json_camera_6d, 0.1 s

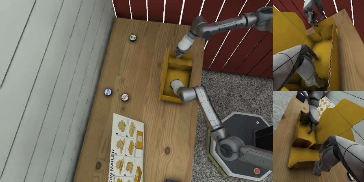R 295 -240 1450, -4 30 95, -70 67 -24, 19, tips 16 28 121, 17 78 124, 7 47 80, -11 43 71. L 262 -8 1439, 6 33 94, 39 86 -33, 48, tips 11 -7 133, 16 -94 135, 7 -47 80, -11 -44 71. Base. Camera 1388, -7 -33 -94
{"right": {"position": [0.295, -0.240, 1.450], "rotation": [0.711, 0.678, -0.185, -0.702, 0.672, -0.236], "gripper": 0.019, "thumb": [0.016, 0.028, 0.121], "index": [0.017, 0.078, 0.124], "middle": [0.007, 0.047, 0.080], "ring": [-0.011, 0.043, 0.071]}, "left": {"position": [0.262, -0.008, 1.439], "rotation": [0.920, -0.385, 0.071, 0.386, 0.863, -0.327], "gripper": 0.048, "thumb": [0.011, -0.007, 0.133], "index": [0.016, -0.094, 0.135], "middle": [0.007, -0.047, 0.080], "ring": [-0.011, -0.044, 0.071]}, "base": [0.000, 0.000, 0.000]}

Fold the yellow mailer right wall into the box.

{"right": {"position": [0.292, -0.219, 1.453], "rotation": [0.760, 0.643, -0.097, -0.647, 0.732, -0.215], "gripper": 0.018, "thumb": [0.016, 0.027, 0.122], "index": [0.017, 0.076, 0.124], "middle": [0.007, 0.047, 0.080], "ring": [-0.011, 0.043, 0.071]}, "left": {"position": [0.263, 0.000, 1.451], "rotation": [0.918, -0.391, 0.068, 0.391, 0.860, -0.330], "gripper": 0.033, "thumb": [0.013, -0.020, 0.133], "index": [0.017, -0.084, 0.134], "middle": [0.007, -0.047, 0.080], "ring": [-0.011, -0.044, 0.071]}, "base": [0.000, 0.000, 0.000]}
